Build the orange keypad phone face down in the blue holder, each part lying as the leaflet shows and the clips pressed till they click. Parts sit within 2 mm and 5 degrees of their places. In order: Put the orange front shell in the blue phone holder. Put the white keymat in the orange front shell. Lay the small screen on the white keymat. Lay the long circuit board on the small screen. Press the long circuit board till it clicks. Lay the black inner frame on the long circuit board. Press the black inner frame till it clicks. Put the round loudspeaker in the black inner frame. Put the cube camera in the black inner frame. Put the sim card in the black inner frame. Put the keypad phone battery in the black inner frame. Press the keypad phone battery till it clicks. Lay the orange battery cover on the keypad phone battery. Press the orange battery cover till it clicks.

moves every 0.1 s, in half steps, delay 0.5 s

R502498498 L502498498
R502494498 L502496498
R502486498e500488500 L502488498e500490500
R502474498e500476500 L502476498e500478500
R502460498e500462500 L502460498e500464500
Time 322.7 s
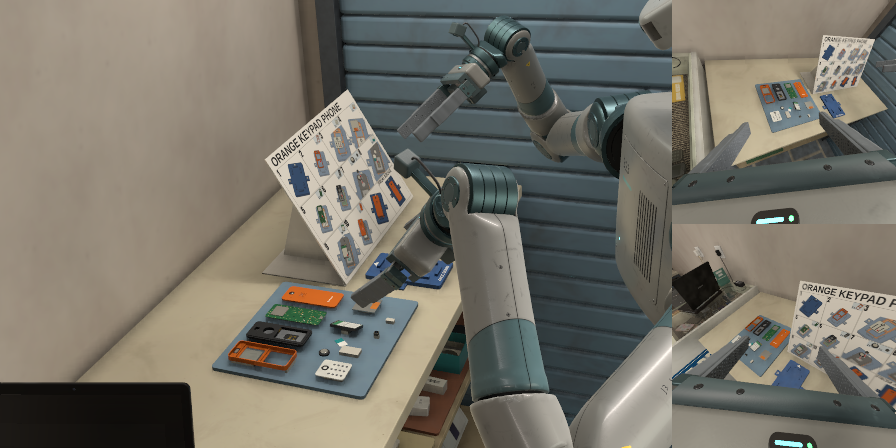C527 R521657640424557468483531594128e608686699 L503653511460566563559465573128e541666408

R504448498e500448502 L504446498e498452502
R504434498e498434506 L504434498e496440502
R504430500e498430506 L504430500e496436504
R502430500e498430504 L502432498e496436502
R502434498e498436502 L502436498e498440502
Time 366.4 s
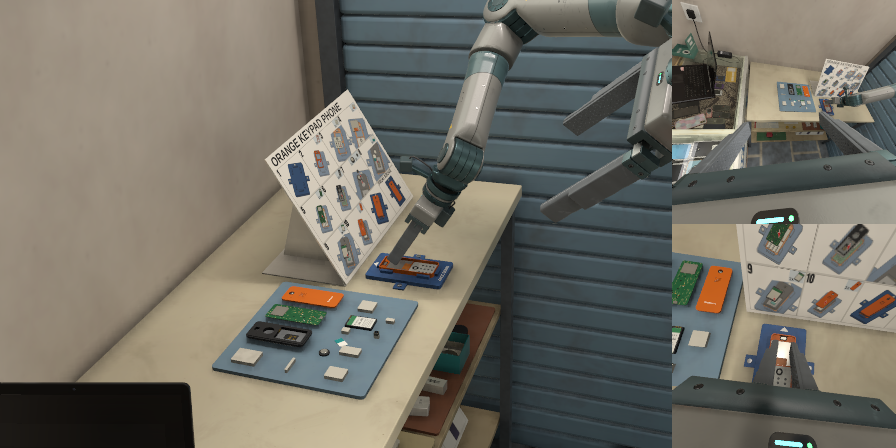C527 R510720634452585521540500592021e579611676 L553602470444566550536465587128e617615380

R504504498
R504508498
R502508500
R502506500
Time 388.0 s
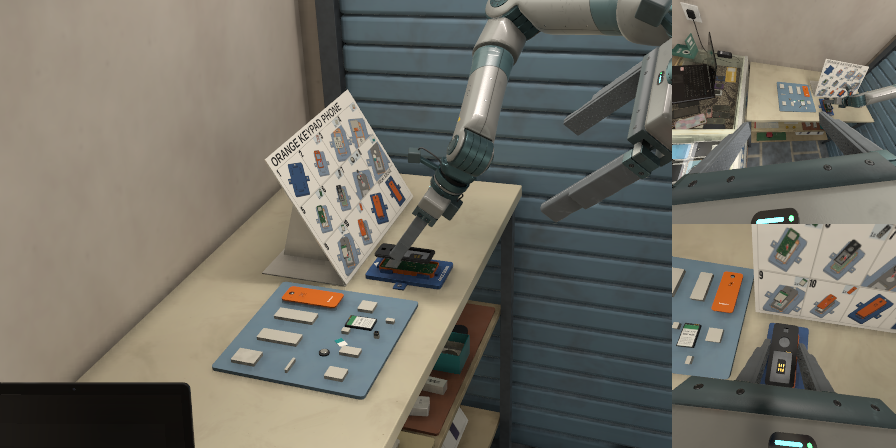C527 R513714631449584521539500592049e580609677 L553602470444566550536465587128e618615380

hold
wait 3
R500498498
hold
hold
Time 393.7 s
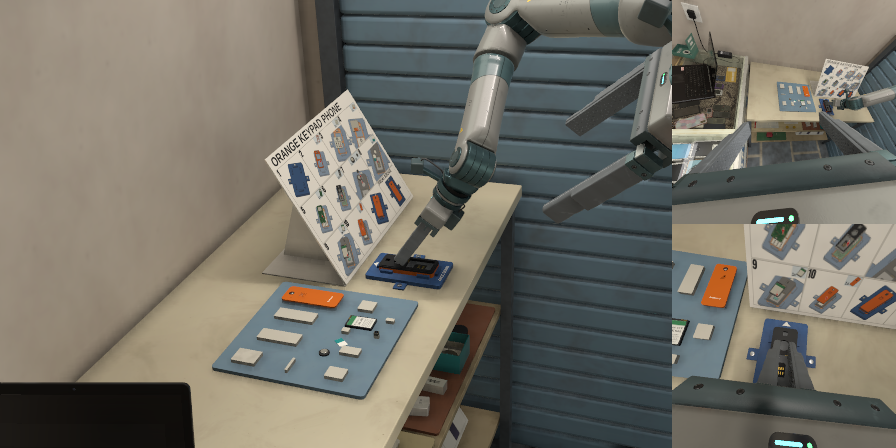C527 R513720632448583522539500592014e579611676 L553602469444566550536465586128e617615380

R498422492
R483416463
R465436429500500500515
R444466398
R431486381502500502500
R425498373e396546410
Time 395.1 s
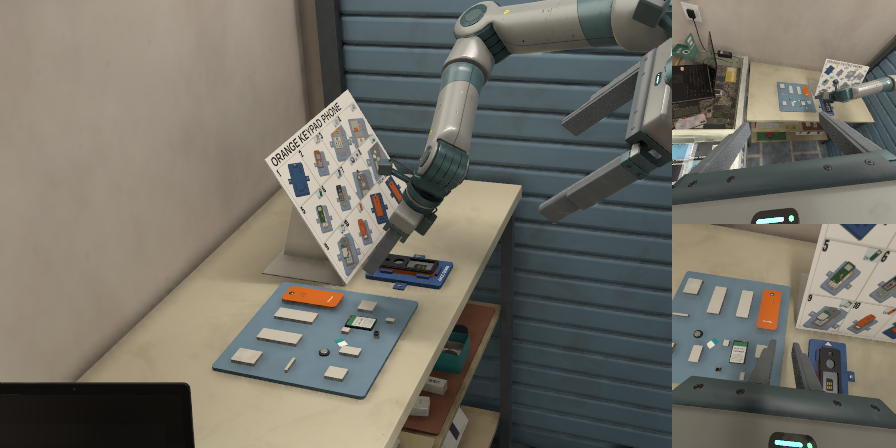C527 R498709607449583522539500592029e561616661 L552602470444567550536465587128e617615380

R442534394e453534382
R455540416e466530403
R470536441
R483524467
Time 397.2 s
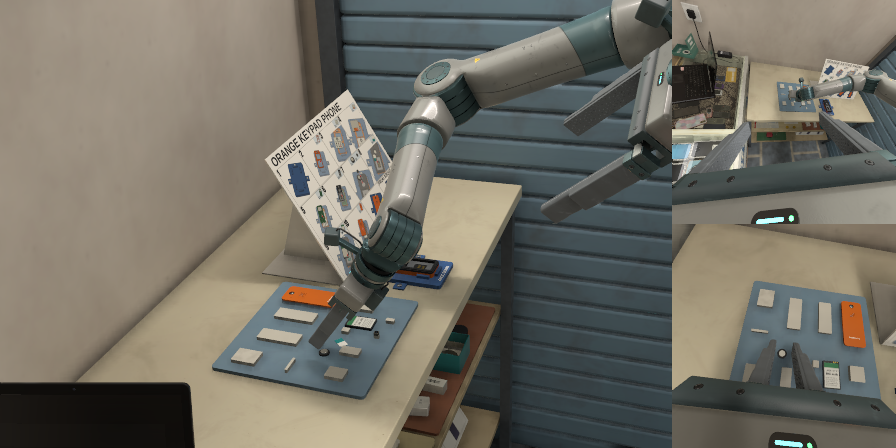C527 R473718563448582522539500592029e539630621 L553602469444566550536465587128e617615380

R498524502
R500526500
R500524500
R502520500
R502512500500500502500
R502506500
hold
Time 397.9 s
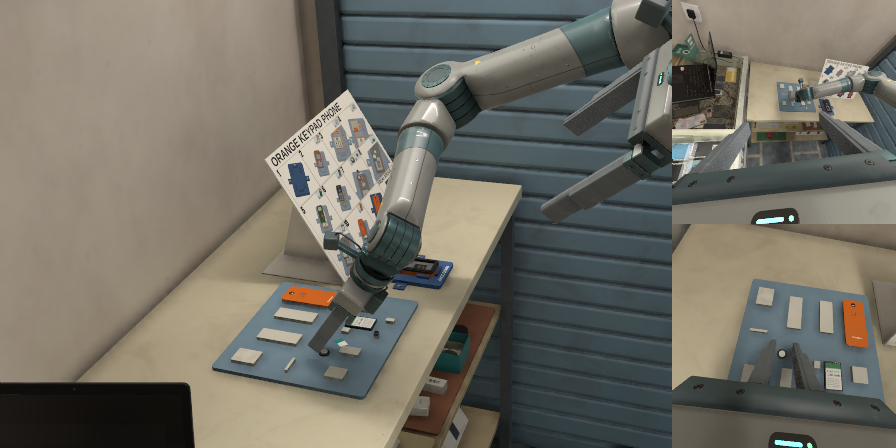C527 R472720564448582523540500592029e539631620 L553602469444566550536465587128e617615380

hold
hold
R502498500500500500486
hold
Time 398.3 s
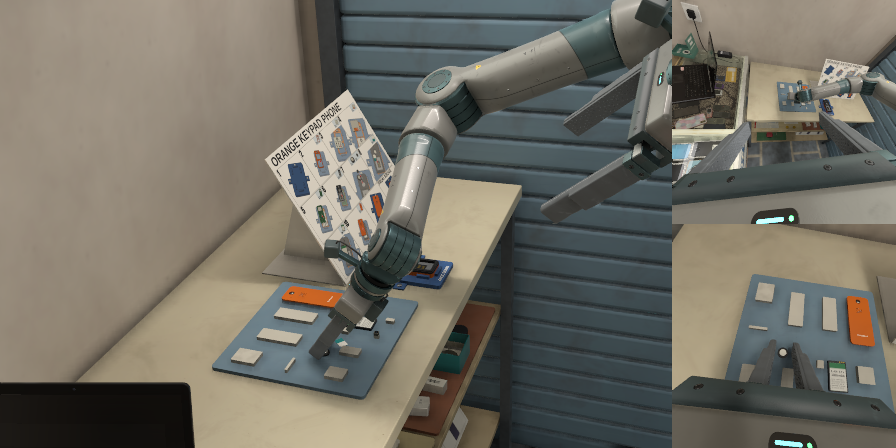C527 R472724563447582522539500592029e540633619 L553602469444566550536465587128e617615380

hold
hold
R502498502500500500495
hold
hold
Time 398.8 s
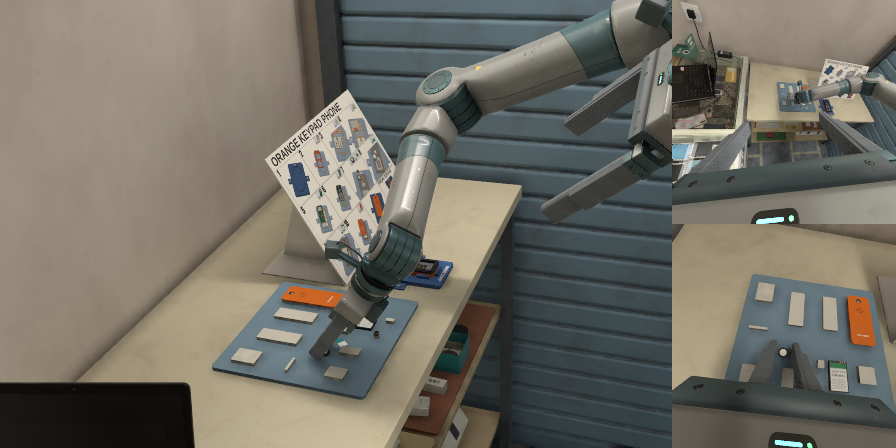C527 R472724563447582522539500592019e540633619 L553602469444566550536465587128e617615380

R502484502
R502466502
R506438506
R511420516
R526426547
R543446580
R558470606
R565486621
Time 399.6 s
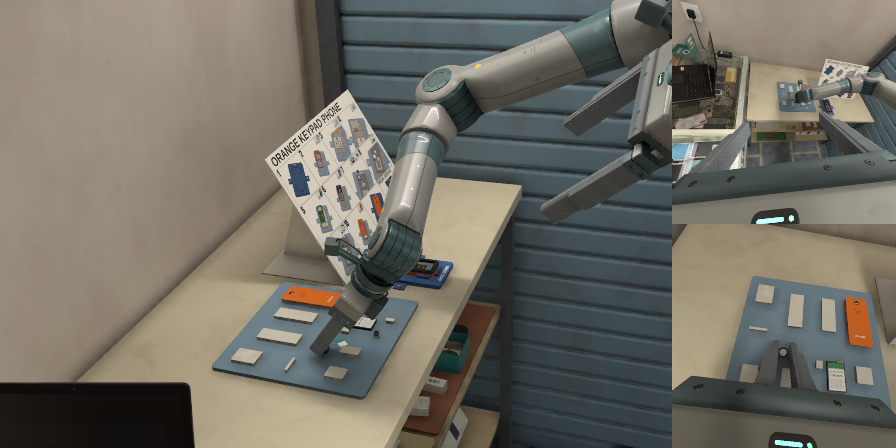C527 R472721564447582523539500592019e540632620 L553602469444566550536465587128e617615380

R569494627
R571496627
R571498627e568466605
R571498627
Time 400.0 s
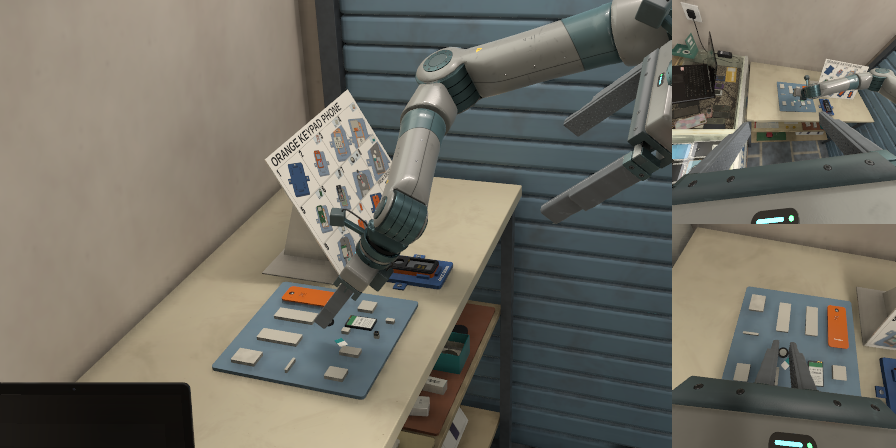C527 R476711571447582522539500592019e541626628 L553602469444566550536465586128e617615380

R571498627
R571498627
R573500627
R571504625
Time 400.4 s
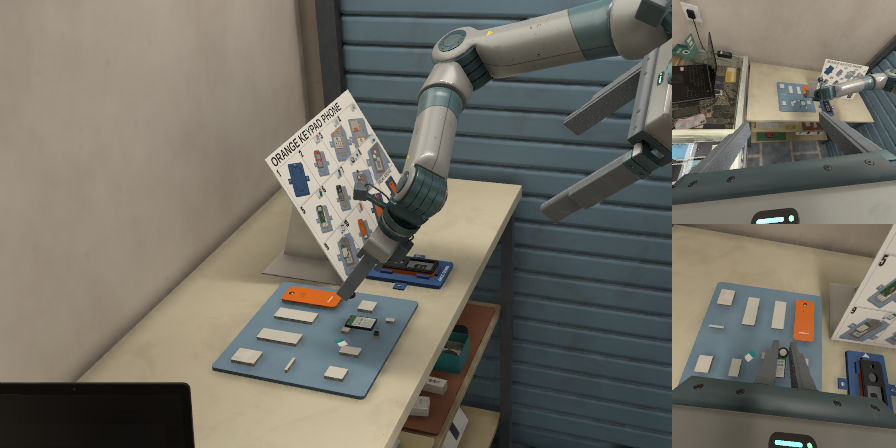C527 R487710590447582522539500592019e550623646 L553602470444566550536465586128e618615380

R565512617
R560520606
R547524584
R536522561
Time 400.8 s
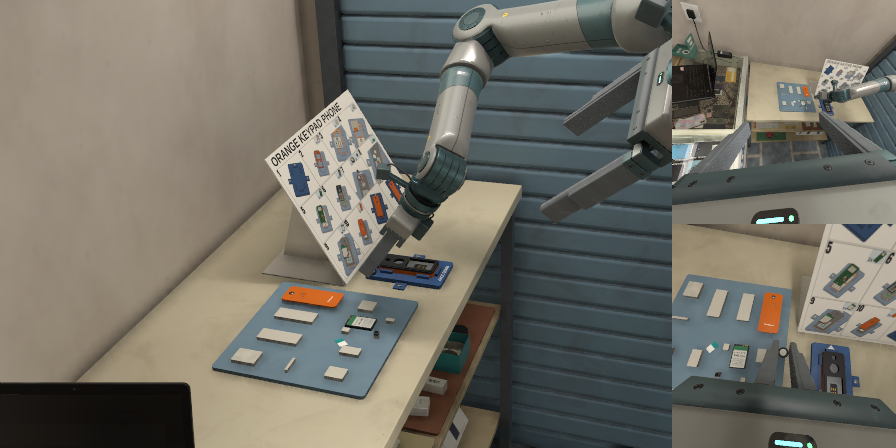C527 R497710609447582522539500592019e562617662 L553602470444566550536465586128e618615380

R523516537
hold
hold
hold
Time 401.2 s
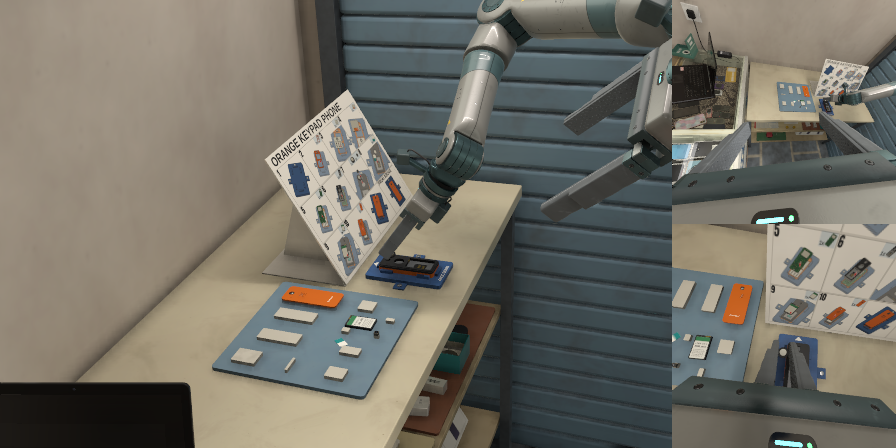C527 R506712626447582522539500592019e575611674 L553602470444566550536465587128e618615380

hold
hold
hold
hold
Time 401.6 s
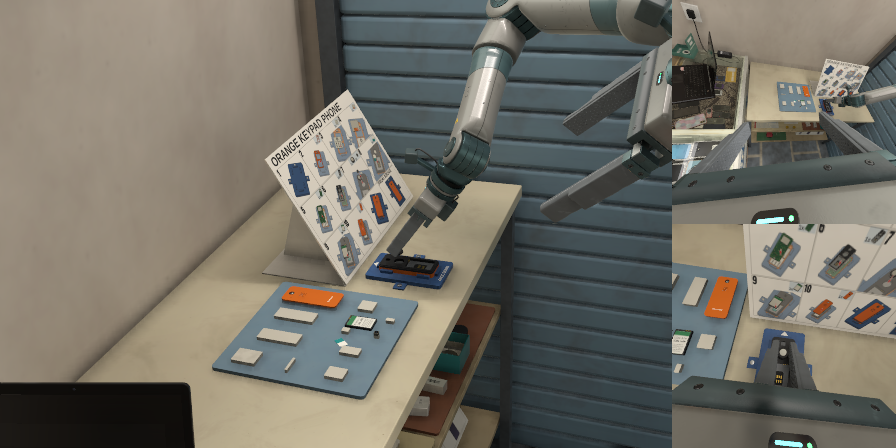C527 R510715634447582522539500592019e580609677 L552602470444566550536465587128e618615380

hold
hold
R502496496
hold
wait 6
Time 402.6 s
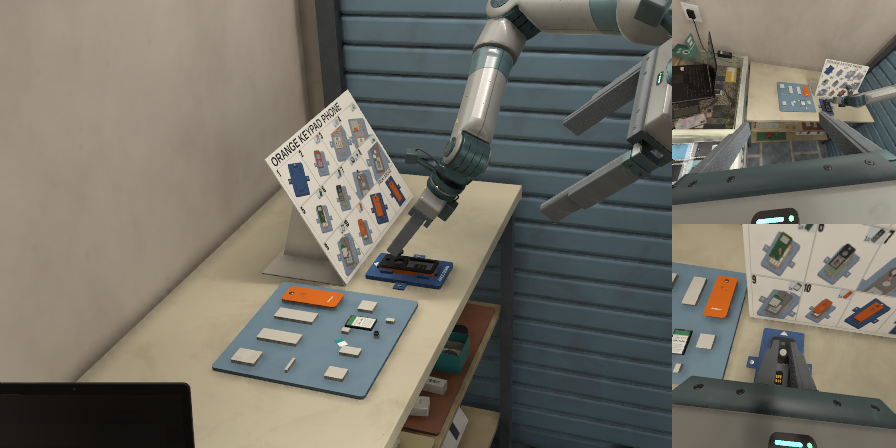C527 R510715634447582523539500592019e580609677 L553602470444566550536465587128e617615380

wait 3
R502508500
R502518500
R502524498
R502524498
R502516498
R502508500
hold
hold
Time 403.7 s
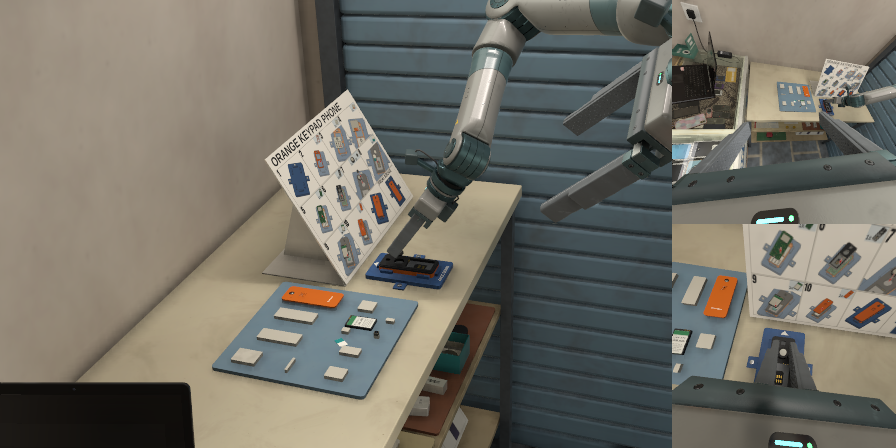C527 R510716634447582523540500592019e580610677 L553602470444566550536465587128e617615380

hold
R502498498500500500510
hold
hold
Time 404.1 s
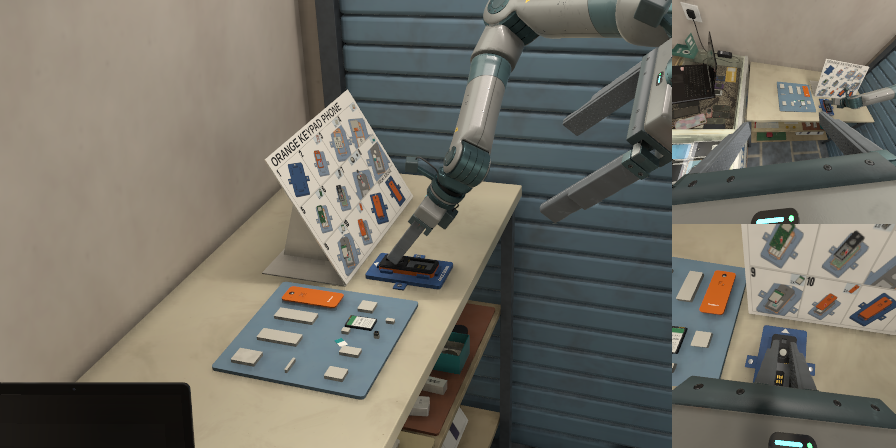C527 R510720633447582523539500592019e579611676 L552602470444566550536465587128e617615380

hold
hold
hold
R502484498
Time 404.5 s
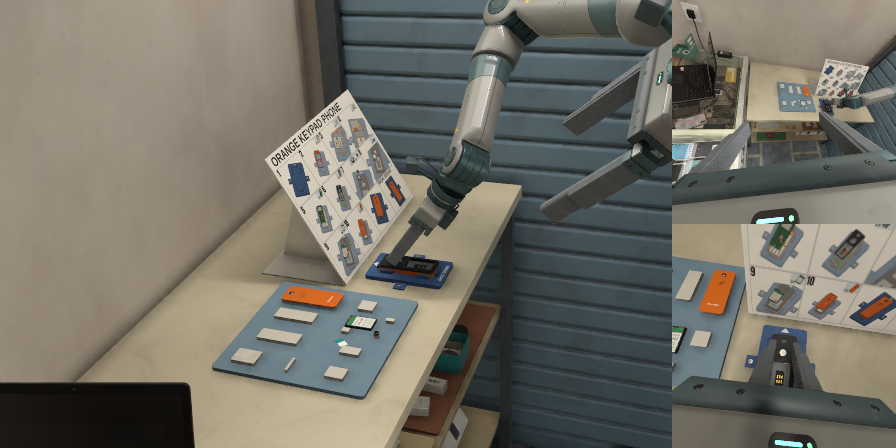C527 R510720633447582523539500592029e579611676 L553602470444566550536465587128e617615380

R500468494
R497450476
R490442450500500500489
R483452415500498498500
R478472387e430528447
R473486369500498496500e413538428
R471496363e405542416
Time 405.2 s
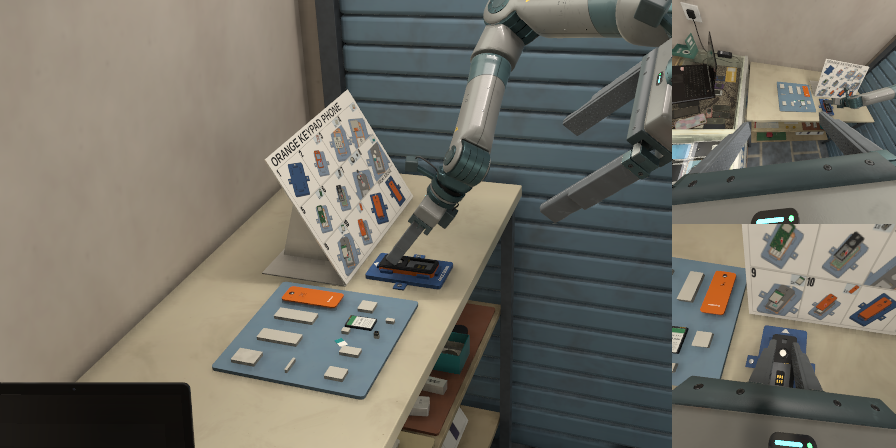C527 R510718633447582522539500592029e579611676 L552602470444566550536465587128e617615380

R472496361498500496500
R474498361
R474498361498500496500
R474502361
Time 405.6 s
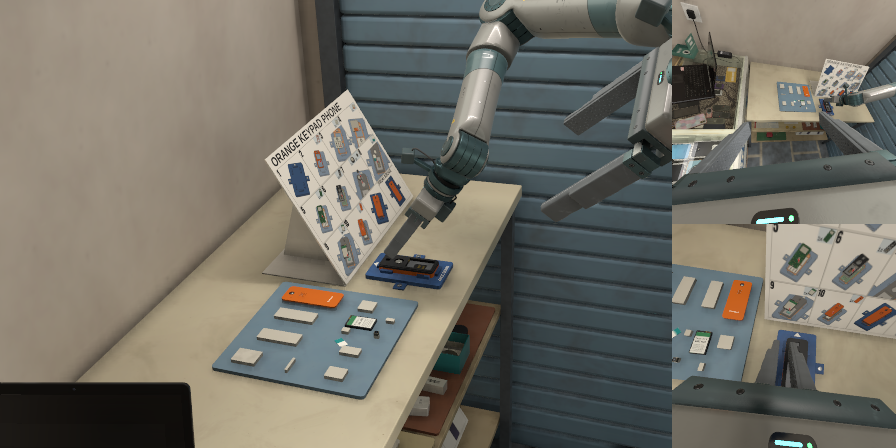C527 R508711623448582522539500592018e575612673 L553602470444566550536465587128e617615380

R475512369
R477520381500498498500
R482524405
R489522433
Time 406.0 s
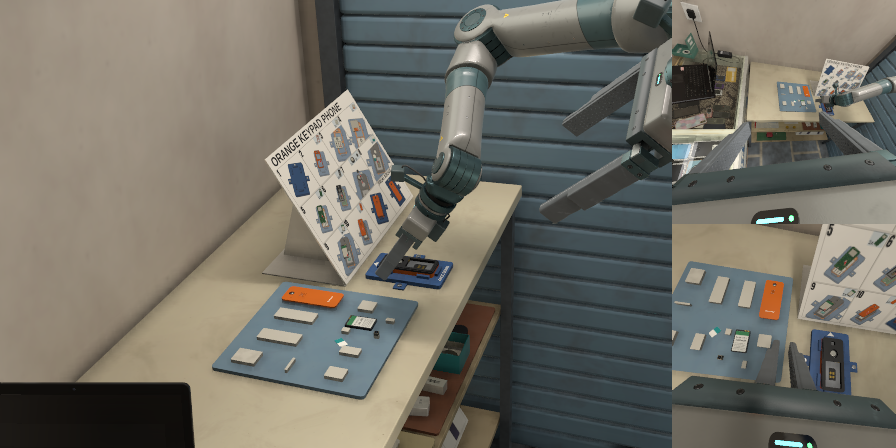C527 R503711602450584521539500592018e561618661 L552602470444567550536465587128e617615380

R496516462
R499508482
hold
hold
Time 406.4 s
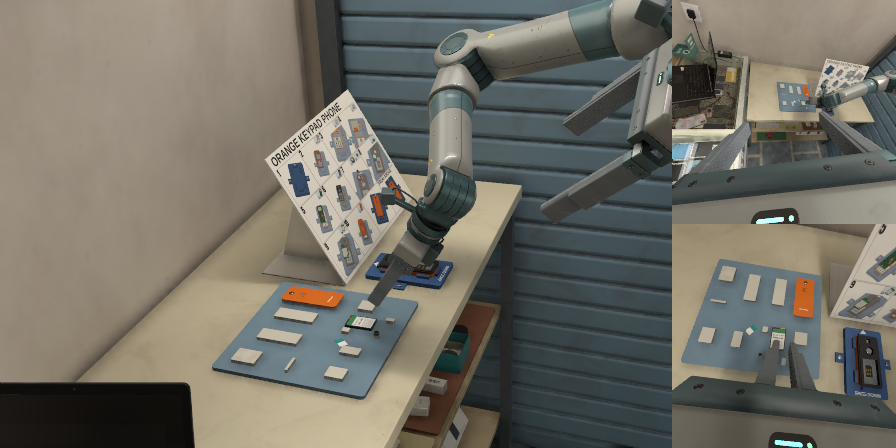C527 R499713582451584521538499592018e550625645 L552602469444566550536465587128e617615380

hold
hold
hold
hold
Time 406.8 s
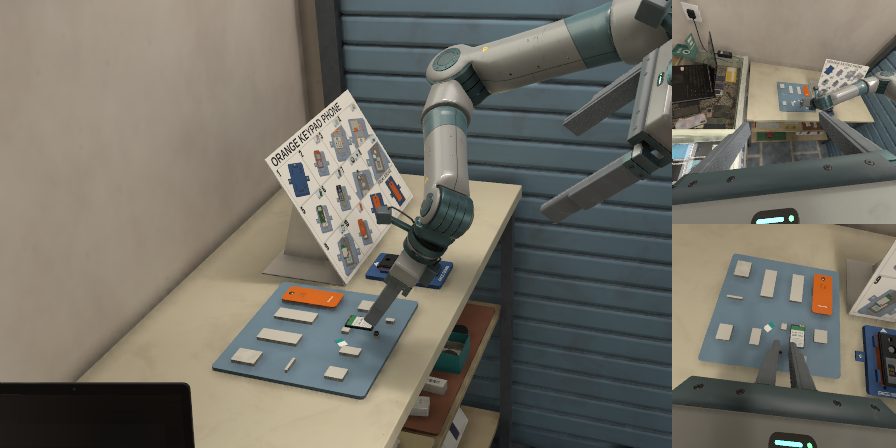C527 R497716573451585521538499592018e546628637 L553602469444566550536465587128e617615380

hold
hold
R502498502
hold
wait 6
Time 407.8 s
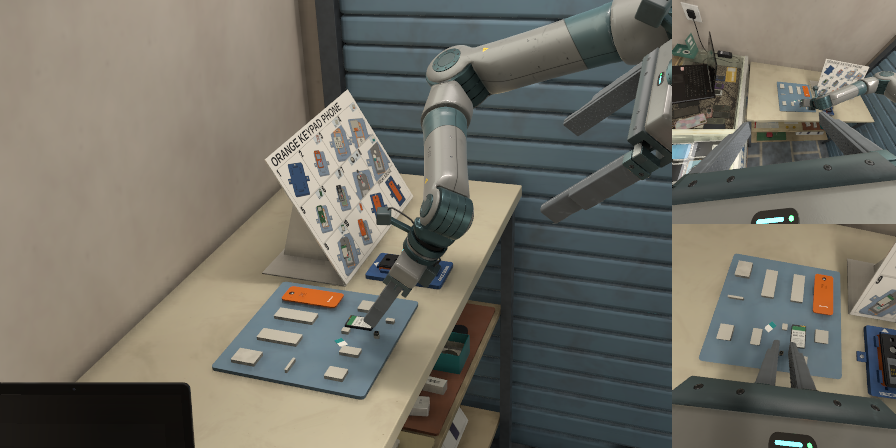C527 R497716573451585521538499593018e546628637 L553602469444566550536465587128e617615380

hold
R500506500
R498516500498500500500
R498524498
R498526498
R498524500
R500520500
R502514500
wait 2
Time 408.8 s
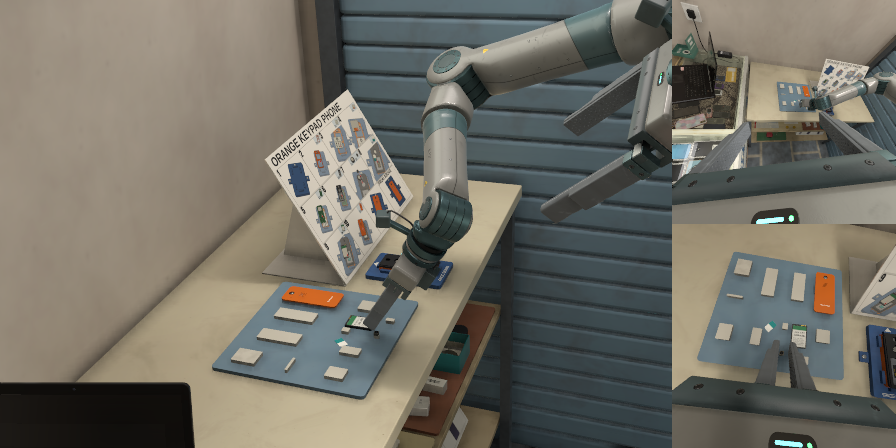C527 R496718573451585520538500593018e546629637 L553602469444566550536465587128e617615380

hold
R502498500500500500489
hold
hold
